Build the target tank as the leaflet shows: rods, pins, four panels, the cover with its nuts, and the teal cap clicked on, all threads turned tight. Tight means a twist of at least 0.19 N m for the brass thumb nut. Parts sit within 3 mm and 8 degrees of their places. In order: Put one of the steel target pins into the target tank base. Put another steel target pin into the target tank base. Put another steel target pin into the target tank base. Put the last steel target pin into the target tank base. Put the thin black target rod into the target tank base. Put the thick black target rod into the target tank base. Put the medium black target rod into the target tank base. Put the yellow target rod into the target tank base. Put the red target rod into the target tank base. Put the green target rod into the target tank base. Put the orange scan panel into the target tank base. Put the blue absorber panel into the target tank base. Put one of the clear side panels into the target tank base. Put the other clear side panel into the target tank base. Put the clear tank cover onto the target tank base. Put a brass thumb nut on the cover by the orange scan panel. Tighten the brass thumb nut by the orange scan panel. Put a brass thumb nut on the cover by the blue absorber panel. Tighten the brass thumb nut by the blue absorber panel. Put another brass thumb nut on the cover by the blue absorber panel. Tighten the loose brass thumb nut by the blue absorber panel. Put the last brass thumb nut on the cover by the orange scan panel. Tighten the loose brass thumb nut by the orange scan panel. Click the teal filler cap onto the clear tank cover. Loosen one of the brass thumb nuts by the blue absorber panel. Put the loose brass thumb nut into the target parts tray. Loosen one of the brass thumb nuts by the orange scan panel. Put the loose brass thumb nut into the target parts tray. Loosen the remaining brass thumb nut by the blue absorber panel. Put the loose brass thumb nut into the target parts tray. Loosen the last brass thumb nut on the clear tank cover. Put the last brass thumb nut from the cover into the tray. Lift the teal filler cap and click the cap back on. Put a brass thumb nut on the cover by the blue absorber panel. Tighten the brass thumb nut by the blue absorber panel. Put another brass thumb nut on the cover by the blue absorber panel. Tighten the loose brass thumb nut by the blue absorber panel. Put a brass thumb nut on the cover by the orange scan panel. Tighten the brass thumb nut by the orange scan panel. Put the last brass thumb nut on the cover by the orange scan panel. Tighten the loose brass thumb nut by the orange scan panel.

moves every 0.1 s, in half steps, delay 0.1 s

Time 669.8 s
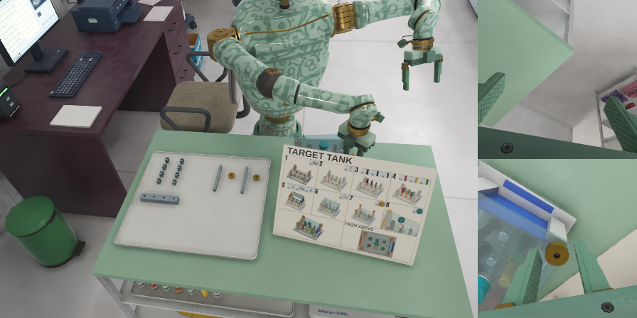C547 R576741466498600499568501426036e511679497 L644710520510592463596500528110e664675607

R501500503500492500500e504496502
R501500503500454500500e499498502
R499498502500412500500
R499500502500392500500
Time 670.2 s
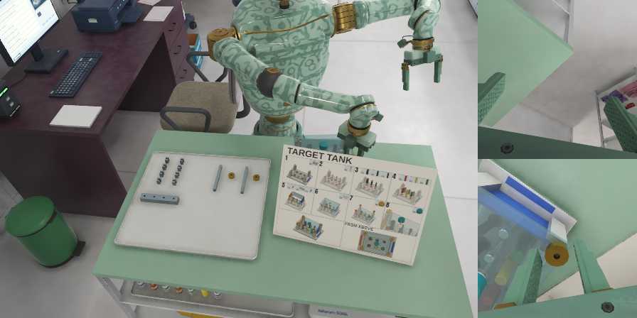C547 R576741466498600499577501437036e512679497 L644710520510592462596500528110e664675607

R500500500500388500500
R500500500500388500500
R499498502500388500500
R497500501498388499500
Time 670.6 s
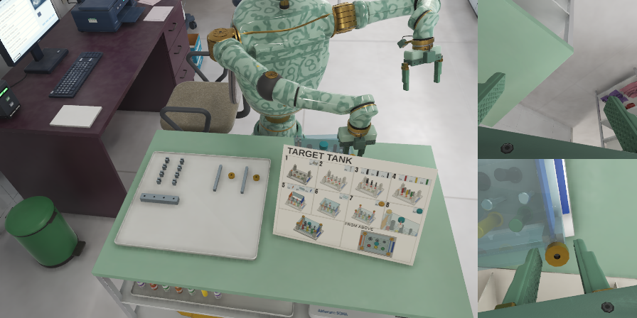C547 R576741466498600499599502513036e511682497 L644710520510592463596500528110e664675607

R498500499498388499500
R500500500500388500500e504506502
R501498503500388500500
R499498502500388500500
